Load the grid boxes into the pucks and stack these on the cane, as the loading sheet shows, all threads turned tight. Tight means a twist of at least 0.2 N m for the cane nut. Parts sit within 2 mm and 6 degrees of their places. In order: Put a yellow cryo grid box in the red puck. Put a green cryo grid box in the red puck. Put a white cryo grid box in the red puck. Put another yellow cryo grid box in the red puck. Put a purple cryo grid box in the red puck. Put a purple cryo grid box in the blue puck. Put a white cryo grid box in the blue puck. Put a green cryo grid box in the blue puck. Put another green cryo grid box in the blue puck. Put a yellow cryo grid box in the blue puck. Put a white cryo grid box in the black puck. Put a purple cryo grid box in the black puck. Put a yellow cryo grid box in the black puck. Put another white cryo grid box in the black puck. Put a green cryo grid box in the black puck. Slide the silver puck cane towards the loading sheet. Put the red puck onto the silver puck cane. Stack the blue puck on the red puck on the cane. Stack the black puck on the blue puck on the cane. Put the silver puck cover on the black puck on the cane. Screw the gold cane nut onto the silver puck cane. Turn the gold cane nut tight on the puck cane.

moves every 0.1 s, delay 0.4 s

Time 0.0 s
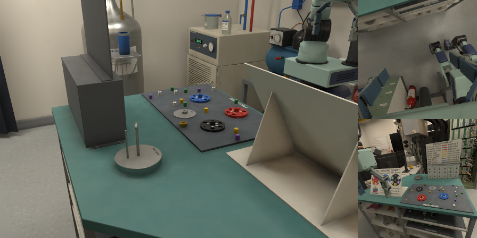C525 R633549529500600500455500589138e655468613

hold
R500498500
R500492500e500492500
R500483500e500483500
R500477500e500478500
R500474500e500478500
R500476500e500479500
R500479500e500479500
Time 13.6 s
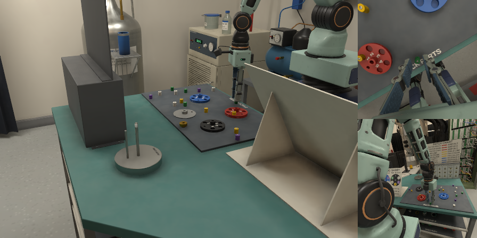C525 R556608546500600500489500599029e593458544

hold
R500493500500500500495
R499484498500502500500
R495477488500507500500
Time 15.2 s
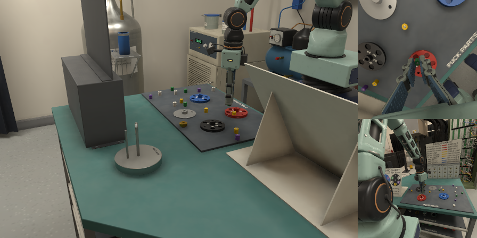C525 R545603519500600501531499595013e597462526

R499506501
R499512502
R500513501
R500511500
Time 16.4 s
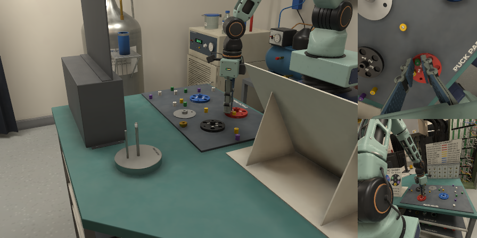C525 R544610519500600500533500594021e592465524

R500483502500498500508
R499479514500492500500
R497482527500486499500
R496489537500483499500
R496496541500483500500
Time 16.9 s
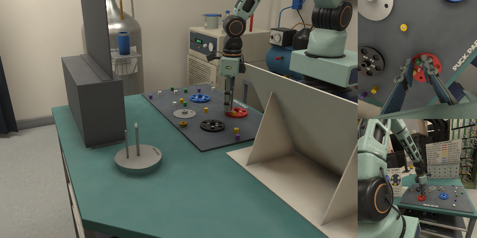C525 R544606519500600500532500595023e594463525

R496499543500483500500
R496500543500483500500
R496500544501482500500
R496500544501482500500
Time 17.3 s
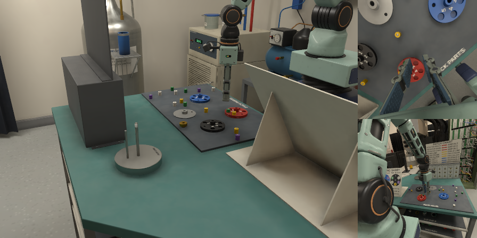C525 R543601531500600500512500599029e595460533

R496500543501483499500
R495500544500483500500
R495501544500483500500
R496501543501483500500
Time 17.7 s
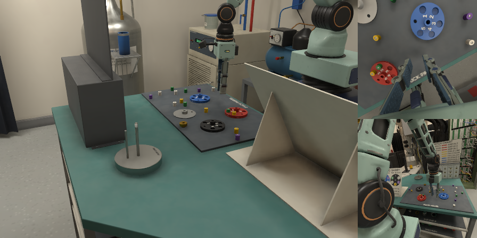C525 R541601550500600500485500599029e592459545

R496502540501483500500
R497504538500483500500
R497507527500483500500
R498508516501484500500
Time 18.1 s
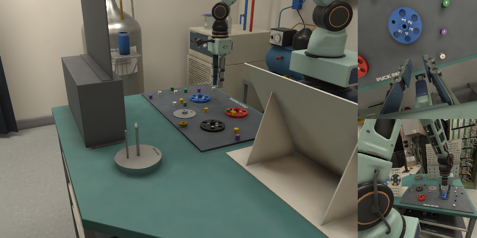C525 R538601571500600500458500591029e589459559

R499505506501490500500
hold
R500500500
R500500500500500500500
